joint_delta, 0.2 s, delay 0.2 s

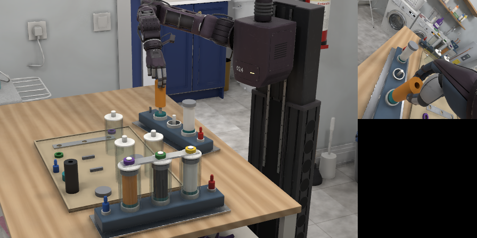R joints 115 66 -107 125 106 -52 -6, 407 -138 174, -1 2 -100, 47 88 1, 30, tips 12 16 104, 20 59 105, 5 59 105, -8 36 47, -18 35 43. Torso joints 665. Base. Camera 1630 1384 847, -60 -70 -38, -76 65 1

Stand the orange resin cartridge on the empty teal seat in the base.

R494499497502492507503485t502515497i499493498m500493497r500500500l500500500 B500500500
